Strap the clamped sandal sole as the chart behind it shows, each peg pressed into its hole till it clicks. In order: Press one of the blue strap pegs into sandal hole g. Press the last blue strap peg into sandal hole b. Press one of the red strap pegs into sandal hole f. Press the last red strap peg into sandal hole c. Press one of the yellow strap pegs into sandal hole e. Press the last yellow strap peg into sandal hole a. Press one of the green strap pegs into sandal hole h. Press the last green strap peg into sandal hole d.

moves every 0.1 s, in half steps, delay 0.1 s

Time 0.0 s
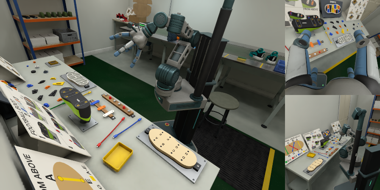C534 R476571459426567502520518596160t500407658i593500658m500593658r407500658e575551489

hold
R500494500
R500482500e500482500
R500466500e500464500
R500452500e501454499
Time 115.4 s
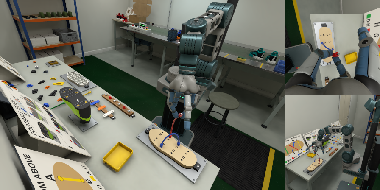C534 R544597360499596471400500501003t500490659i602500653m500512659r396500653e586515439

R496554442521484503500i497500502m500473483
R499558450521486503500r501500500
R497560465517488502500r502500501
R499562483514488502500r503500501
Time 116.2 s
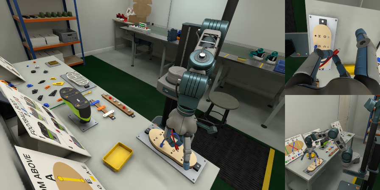C534 R542620346500600498402500483003t500490659i598500656m500512659r403500656e574528411

R501528528t500511494m500485492
R504526531500500500500t500512494m500483491r501500501
R504524531t500514492m500480489
R503520532t500510495i501500500m500487493
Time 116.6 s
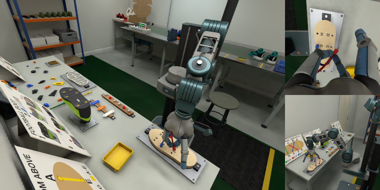C534 R542627351500600500402500481003t500490659i596500656m500512659r403500656e574528411

R503520530t500509496i505500498m500488494r496500498
R502518527i507500497r493500497
R502510518i507500496r492500496
Ri506500497
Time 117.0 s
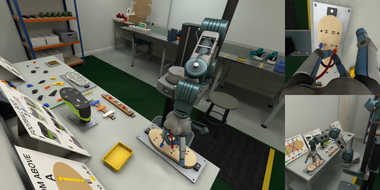C534 R543631356500600499402500481003t500490659i600500655m500513659r400500655e574527414

Ri504500497r496500497
Ri503500498r497500498
Ri502500498r497500498
Ri502500499
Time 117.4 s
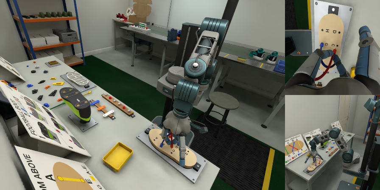C534 R543631357500600500402500481003t500491659i607500651m500513659r394500651e575527414

hold
hold
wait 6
R501506501
R503510500
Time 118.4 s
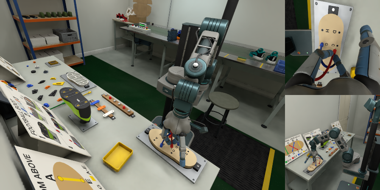C534 R543631357500600500402500481003t500491659i608500650m500513659r392500650e575527414

R504512501
R504512501
R504512501500498500500
R503510500
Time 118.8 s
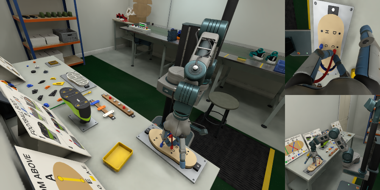C534 R543634357500600500402500481003t500491659i608500650m500513659r392500650e574528413

hold
R501502501
Ri499500501
Rr501500500
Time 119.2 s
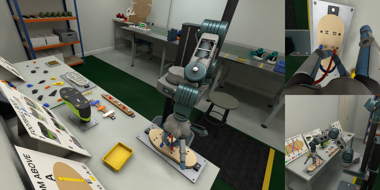C534 R543634356500600500402500480003t500491659i608500650m500513659r392500650e574528412

hold
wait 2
R503498500
R503496497500502500500
R501498496
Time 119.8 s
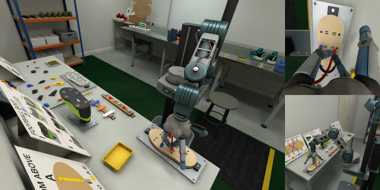C534 R543634356500600500402500480003t500491659i607500651m500513659r393500650e574528412

R500502497
R499506499
R499508501
R499508501
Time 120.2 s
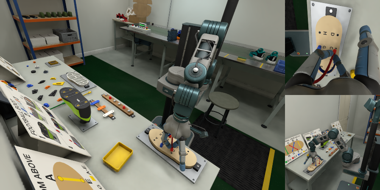C534 R543635355500600500402500481003t500491659i607500651m500513659r393500650e574529411

R501508501
hold
Ri501500499r498500500
Ri502500498r497500499
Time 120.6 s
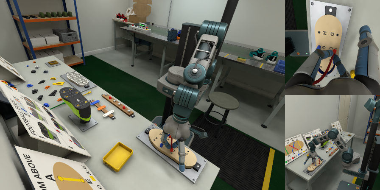C534 R543635355500600500402500481003t500491659i607500651m500513659r393500650e573529411

Ri503500498r497500498
Ri504500497r497500498
Ri504500498r497500498
Ri503500498r497500498
Ri502500498r498500498
Ri502500498
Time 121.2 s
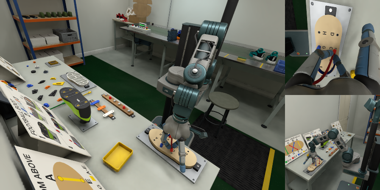C534 R543635355500600500402500481003t500491659i613500647m500513659r388500648e573529411

Ri501500499r498500499
hold
R503504497
R505502491r499500499
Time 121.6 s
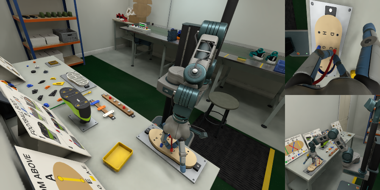C534 R543635355500600500402500481003t500491659i614500646m500513659r385500646e573529411

R505502488r497500497
R505502488
R505502488r501500501
R504502490
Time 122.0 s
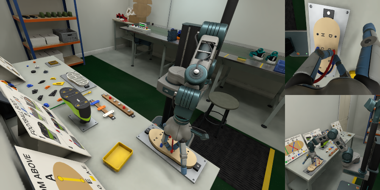C534 R543635352500600500402500481003t500491659i614500646m500513659r383500644e573530410

R504506493
R504508496r499500499
R503512500r497500497
R501516501
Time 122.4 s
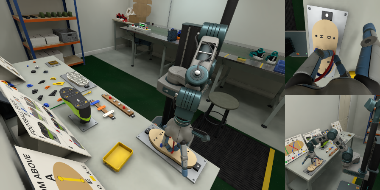C534 R543635351500600500402500481003t500491659i614500646m500513659r385500646e573530409

R503518503
R504520504
R503524506
R503526506
